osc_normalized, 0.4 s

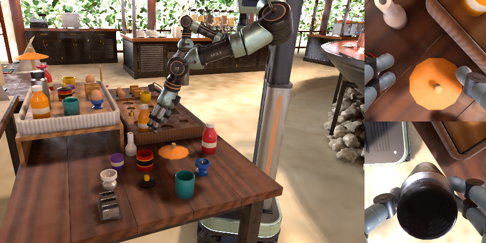R 376 -182 983, -1 15 -99, 100 0 -1, 47, tips 0 -32 145, 12 32 146, -12 32 146. L 373 471 880, 31 -10 -95, -29 -96 0, 70, tips 0 44 145, 12 -43 147, -12 -43 146. Base. Camera 161 1375 1259, 13 -92 -37, -99 -15 3

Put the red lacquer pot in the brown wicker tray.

[0.000, 0.000, 0.000, 0.000, 0.000, 0.000, 0.49, 0.000, 0.000, 0.000, 0.000, 0.000, 0.000, 0.000, 0.000, 0.000, 0.085, 0.508, -0.153, -0.007, -0.025, 0.330, -0.10, 0.000, 0.000, 0.000, 0.000, 0.000, 0.000, 0.000, 0.000, 0.000, 0.000, 0.000, 0.000]
